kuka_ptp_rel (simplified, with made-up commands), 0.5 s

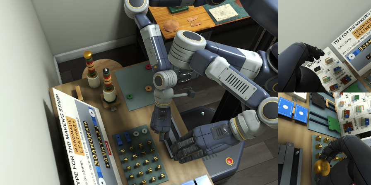R joints 5 83 -117 90 54 -32 44, 404 125 945, 0 0 -100, 43 90 0, 28, tips 16 25 124, 23 68 125, 6 68 125, -10 42 56, -22 42 51. L joints -23 105 67 120 -61 -115 -94, 420 321 1260, 25 -5 -97, -95 16 -26, 96, tips 15 12 123, 21 -106 124, 4 -106 125, -13 -107 122, -28 -104 102. Torso joints 691. Base. Camera 669 549 2022, -19 -50 -85, -94 35 0

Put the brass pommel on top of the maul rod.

R: PTP_REL {A1 16.41, A2 8.78, A3 2.50, A4 1.29, A5 42.82, A6 2.26, A7 -52.15}
R: GRIP(13.2)
L: PTP_REL {A1 -0.08, A2 -0.59, A3 0.92, A4 0.57, A5 0.68, A6 0.35, A7 -0.57}
SET_torso({t1 5.7})
